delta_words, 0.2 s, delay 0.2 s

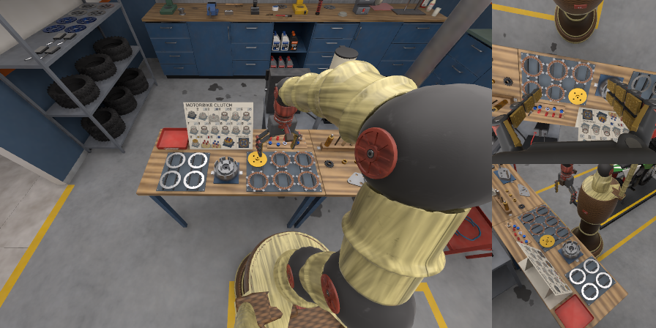R 127 594 472, 0 100 0, -98 0 -20, 132. Base. Camera 926, 0 83 56, 100 0 0

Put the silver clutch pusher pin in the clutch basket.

R left 2 down 2 away 4 tipaway 0 B550522460
